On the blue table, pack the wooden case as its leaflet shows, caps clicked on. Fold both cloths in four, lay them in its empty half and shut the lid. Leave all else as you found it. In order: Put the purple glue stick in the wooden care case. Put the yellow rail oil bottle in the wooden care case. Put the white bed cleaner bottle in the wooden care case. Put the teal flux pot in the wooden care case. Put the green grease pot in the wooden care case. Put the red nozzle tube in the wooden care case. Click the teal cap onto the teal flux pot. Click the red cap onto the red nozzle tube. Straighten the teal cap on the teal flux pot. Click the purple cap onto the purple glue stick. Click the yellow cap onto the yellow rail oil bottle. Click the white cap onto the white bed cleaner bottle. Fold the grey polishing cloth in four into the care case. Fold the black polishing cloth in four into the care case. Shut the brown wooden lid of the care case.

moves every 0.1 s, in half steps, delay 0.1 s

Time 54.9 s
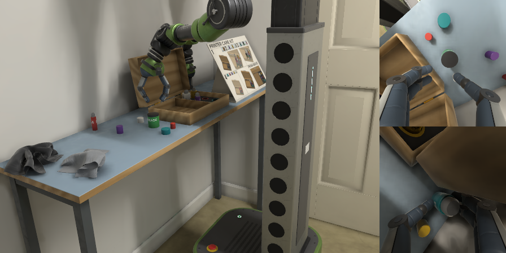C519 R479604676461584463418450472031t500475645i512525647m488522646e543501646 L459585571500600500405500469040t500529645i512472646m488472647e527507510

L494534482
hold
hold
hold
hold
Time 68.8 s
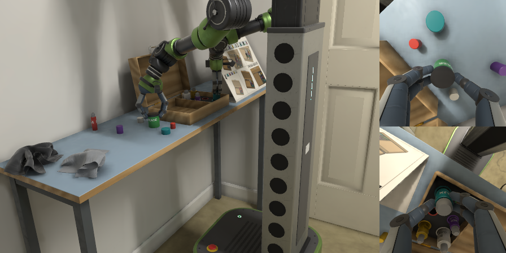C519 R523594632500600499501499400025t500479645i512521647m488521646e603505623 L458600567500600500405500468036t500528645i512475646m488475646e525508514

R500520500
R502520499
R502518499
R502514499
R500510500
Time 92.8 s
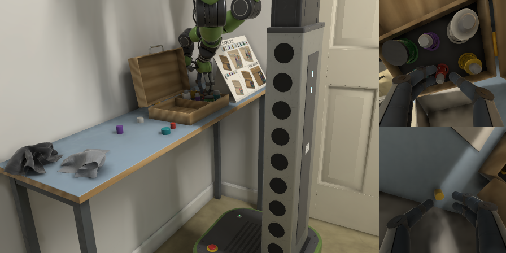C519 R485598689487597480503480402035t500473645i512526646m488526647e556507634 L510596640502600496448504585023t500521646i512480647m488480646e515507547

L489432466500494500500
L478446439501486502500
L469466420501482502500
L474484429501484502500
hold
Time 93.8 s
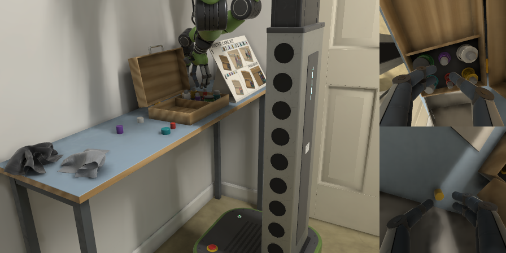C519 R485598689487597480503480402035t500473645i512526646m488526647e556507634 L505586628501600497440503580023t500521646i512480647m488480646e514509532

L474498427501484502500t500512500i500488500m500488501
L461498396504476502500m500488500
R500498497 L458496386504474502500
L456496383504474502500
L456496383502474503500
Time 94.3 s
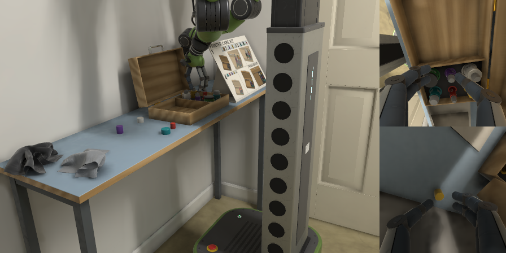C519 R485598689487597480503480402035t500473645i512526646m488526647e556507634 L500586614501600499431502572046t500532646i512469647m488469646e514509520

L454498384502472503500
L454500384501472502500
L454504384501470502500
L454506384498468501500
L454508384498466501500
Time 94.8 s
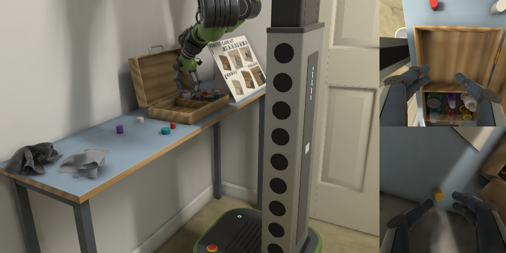C519 R485598689487597480503480402035t500473645i512526646m488526647e556507634 L490586592500600500419500558047t500533646i512468647m488468646e517506501

L452508385498466501500
L454508384500466500500
L454508384501468502500
L454510384501468502500
L454510387500468503500
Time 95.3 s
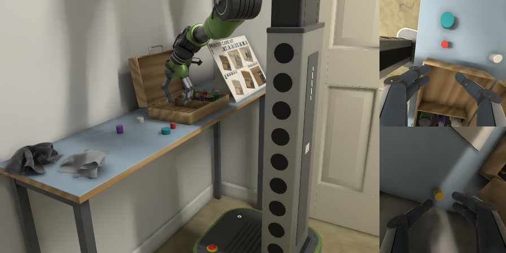C519 R485598689487597480503480402035t500473645i512526646m488526647e556507634 L481587570501600500408500539047t500533646i512468647m488468646e529501490

L456516390498468501500
L456524397498470501500
L463542415498478501500
L469554436
L479556456
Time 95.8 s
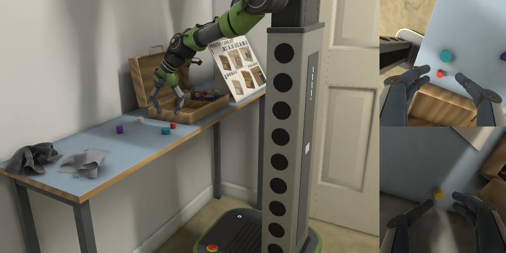C519 R485598689487597480503480402035t500473645i512526646m488526647e556507634 L473592551500600500402500521047t500533646i512468647m488468646e548497497

L484548469
L491534482
L497522490
hold
hold
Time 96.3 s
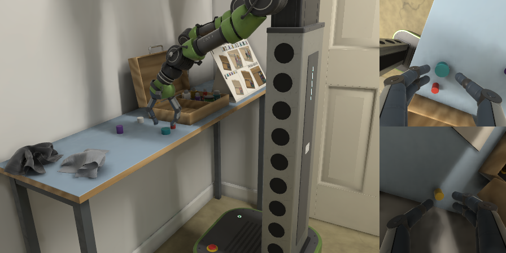C519 R485598689487597480503480402035t500473645i512526646m488526647e556507634 L470600546500600500402500520047t500533646i512468647m488468646e551499506

hold
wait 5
L501508502t500499500i500501500
L502518503t500495499i500504499m500503500
L502528503t500496500i500504500
L503532500t500497500i500502500m500502500
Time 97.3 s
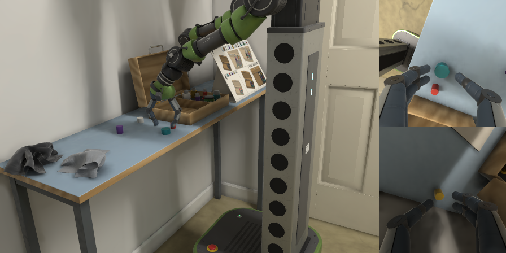C519 R485598689487597480503480402035t500473645i512526646m488526647e556507634 L470601546500600500402500520045t500531646i512469647m488468646e550499506

L502530499t500494498i500505499m500505499
L502526499t500501500i500501500m500502500
L502518499t500501500
L502512499t500503501
hold
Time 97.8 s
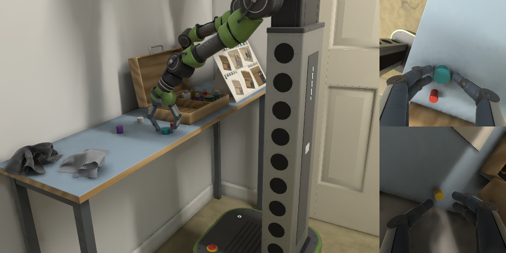C519 R485598689487597480503480402035t500473645i512526646m488526647e556507634 L470607547500600500402500520038t500528645i512473646m488472646e548501507

L502504499
hold
hold
hold
Lt500496500i500504500m500504500
Lt500495500
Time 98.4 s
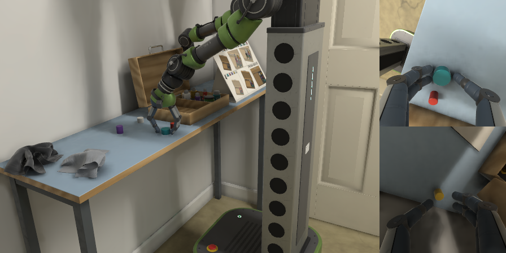C519 R485598689487597480503480402035t500473645i512526646m488526647e556507634 L470608547500600500402500520039t500529645i512472646m488472646e547501507

Lt500495500i500505500m500504500
Lt500495500i500504500m500504500
Lt500495500i500504500m500504500
Lt500495500i500504500m500504500
Lt500501500i500505500m500499500
Lt500494498i500504499m500504499
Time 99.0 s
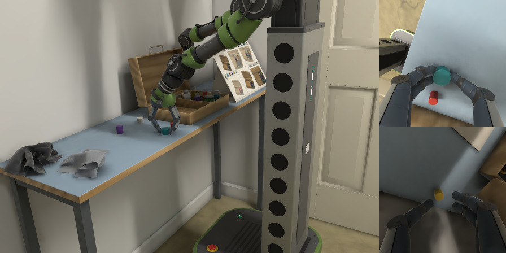C519 R485598689487597480503480402035t500473645i512526646m488526647e556507634 L470608547500600500402500520026t500522646i512479647m488477647e547501507

Lt500483493i500512496m500513496
Lt500478490i500514494m500516494
Lt500480491i500515494
Lt500481492i500516494m500517494
Lt500482493
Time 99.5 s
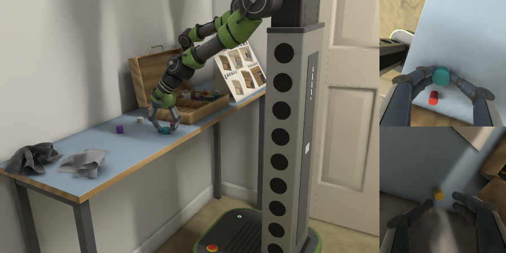C519 R485598689487597480503480402035t500473645i512526646m488526647e556507634 L470608547500600500402500520023t500519644i512480646m488478646e547501507

Lm500518494
hold
Lt500480492i500518493
Lm500519493
L502496499t500479491i500519493m500520493
L503478500
L504458502t500478491m500521493
L507432510i500520492
L515416519500502500500t500477490m500521492
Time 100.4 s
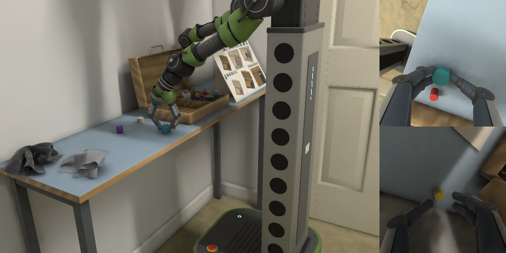C519 R485598689487597480503480402035t500473645i512526646m488526647e556507634 L470604547500600500402500520022t500519644i512480646m488478646e548500506

L526414541500508500500i500521492m500522492
L539422561500516500500
L550434578500520500500t500476489i500521491
L554442587500524500500t500474488i500522491m500524491
L556450593502524499500
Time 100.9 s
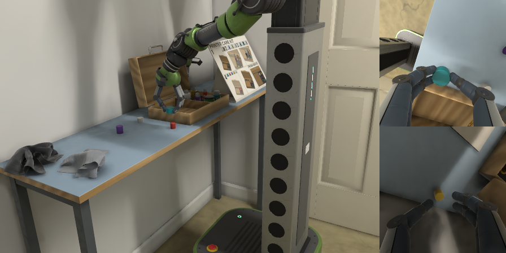C519 R485598689487597480503480402035t500473645i512526646m488526647e556507634 L476590556499600499404500527022t500519644i512480646m488478646e545497494

L560460598502526499500
L564472600502526499500
L568484602499528498500
L569492603499530498500
L569498603499530498500
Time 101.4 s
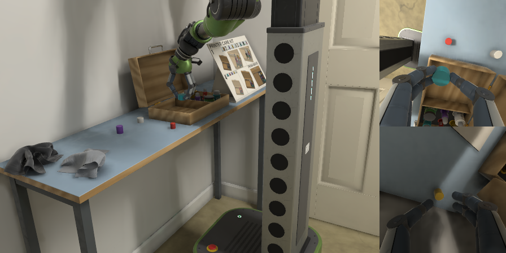C519 R485598689487597480503480402035t500473645i512526646m488526647e556507634 L487583575499600499410500543022t500519644i512480646m488478646e525500488

L568498604500530497500
L568500604500530497500
L568498604500530497500
L568500602499530498500
L568498602499530498500
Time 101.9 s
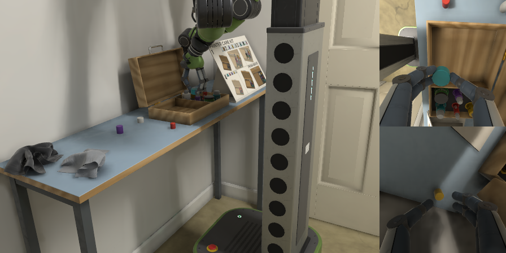C519 R485598689487597480503480402035t500473645i512526646m488526647e556507634 L500583595500600499420501560022t500519644i512480646m488478646e514505500

L568498602499532498500
L566498603500532497500
L566498603500530497500
L566498603500530497500
L565500601499530498500
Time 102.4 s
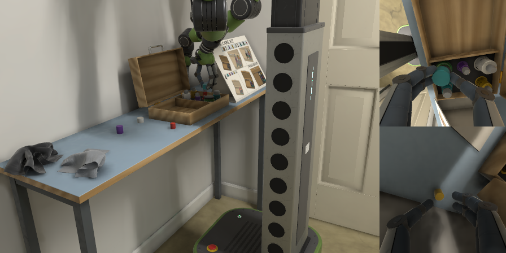C519 R485598689487597480503480402035t500473645i512526646m488526647e556507634 L512583615501600498434502575022t500519644i512480646m488478646e512509517

L561502592499528498500
L551508577499524498500
L535516552t500475489i500523490m500524490
L519526528
L509524511
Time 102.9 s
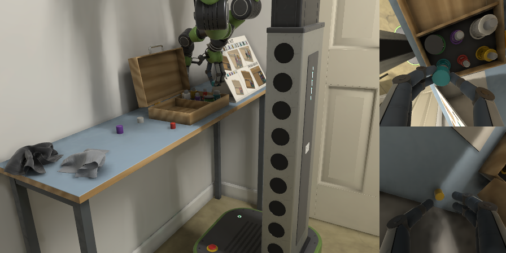C519 R485598689487597480503480402035t500473645i512526646m488526647e556507634 L522585631501600497447504585022t500519644i512481646m488479646e515509534

L504516502
hold
hold
hold
L500506497
L500510497
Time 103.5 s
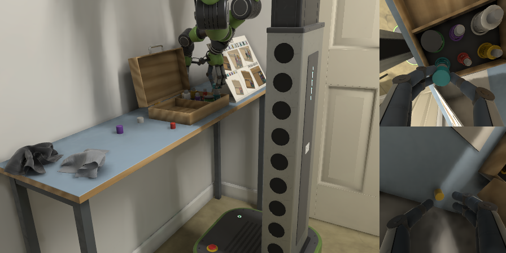C519 R485598689487597480503480402035t500473645i512526646m488526647e556507634 L523588632501600497447503585022t500519644i512481646m488479646e515509536

L500514497
L502516499
L500518497
L500518497
L500518497
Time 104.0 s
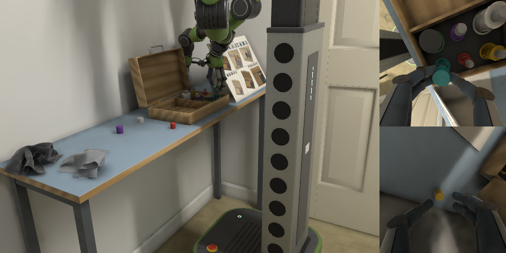C519 R485598689487597480503480402035t500473645i512526646m488526647e556507634 L523591632501600497447503585022t500519644i512481646m488479646e515509537

L500516497
L502516499
L502514499
L502512499
L502510499
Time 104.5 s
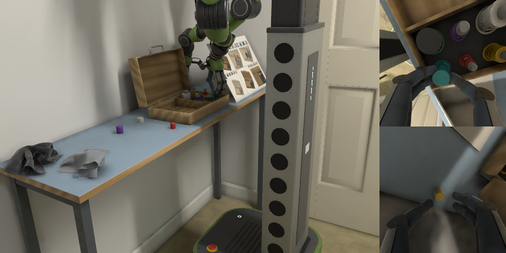C519 R485598689487597480503480402035t500473645i512526646m488526647e556507634 L523594632501600497447504585022t500519644i512481646m488479646e516509538

L500508497
L500508497
L500510497
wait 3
L499512496
L501516494
L501518494
hold
L501520494t500473487i500521492m500522492
L501522494
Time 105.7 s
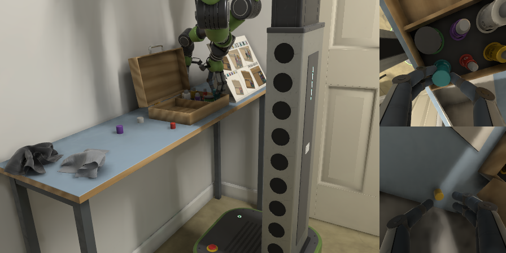C519 R485598689487597480503480402035t500473645i512526646m488526647e556507634 L523595632502600497447503585022t500519644i512481645m488479645e516509539

hold
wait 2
L501522494
L501524494
L501526494
L501528494
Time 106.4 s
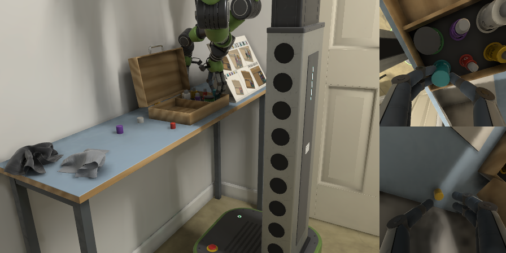C519 R485598689487597480503480402035t500473645i512526646m488526647e556507634 L523595632502600497447503585021t500518643i512480645m488478646e516509540

L501530494
L502532493
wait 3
L501522492
L501512492
L501504492
L502496493
L502492493
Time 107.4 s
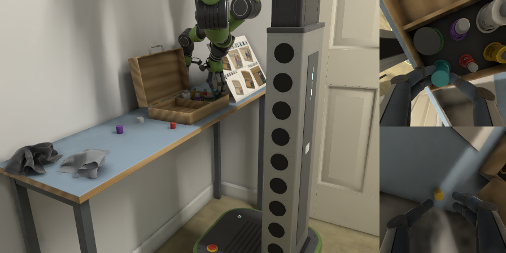C519 R485598689487597480503480402035t500473645i512526646m488526647e556507634 L523595632502600497447504585021t500517643i512479645m488478646e516509540

L501488494
L502488496
L500488497
hold
hold
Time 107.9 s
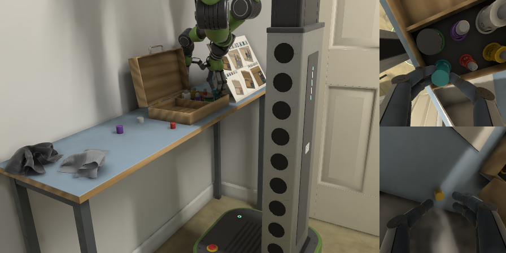C519 R485598689487597480503480402035t500473645i512526646m488526647e556507634 L523594632501600497447503585022t500517643i512479646m488477646e516509538

hold
hold
L502502499
L502506499
L502508499
L500508497
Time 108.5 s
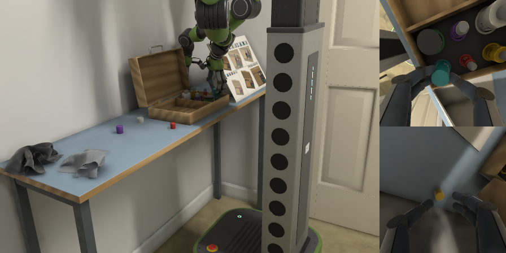C519 R485598689487597480503480402035t500473645i512526646m488526647e556507634 L523594632501600497447503585022t500517643i512479646m488477646e516509538

hold
hold
hold
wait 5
Lt500487495i500512496m500512496
Lt500499500i500501500m500501500
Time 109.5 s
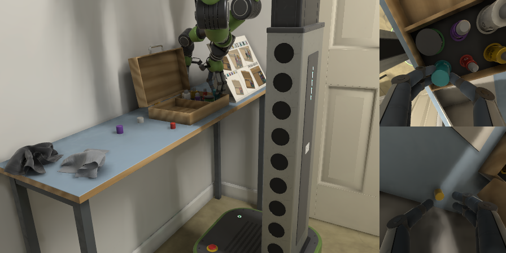C519 R485598689487597480503480402035t500473645i512526646m488526647e556507634 L523595632501600497447503585022t500517643i512479646m488477646e516509539

Lt500501500i500499500m500499500
Lt500502500i500497500m500497500
hold
hold
L500500497
